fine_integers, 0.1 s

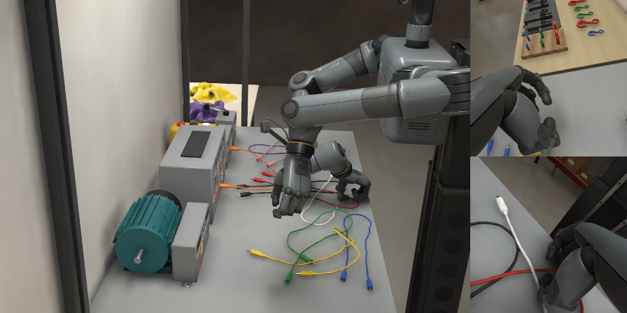R 184 1 -1, 2 -14 -99, -91 -42 4, 10, tips 18 28 107, 26 65 109, 6 44 75, -13 40 66. L 410 471 201, 37 -6 -93, 29 -94 18, 9, tips 17 -28 107, 26 -64 109, 6 -44 75, -13 -40 66. Base. Camera 388 1640 847, 9 -91 -40, -99 -11 1
18400,54,-131,25550,-16351,1356,967,1813,2841,10699,2560,6492,10885,560,4423,7472,-1312,4028,6629,41026,47108,20140,29299,4841,5438,941,1743,-2824,10731,2555,-6449,10913,560,-4382,7497,-1311,-4017,6629,0,0,0

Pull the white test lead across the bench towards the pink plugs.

18401,-67,-401,25522,-16330,1373,1038,1758,2790,10792,2529,6564,10871,560,4424,7483,-1320,4027,6640,41045,47062,20149,29304,4842,5434,978,1732,-2821,10811,2606,-6431,10910,560,-4420,7533,-1335,-4075,6646,3,0,4
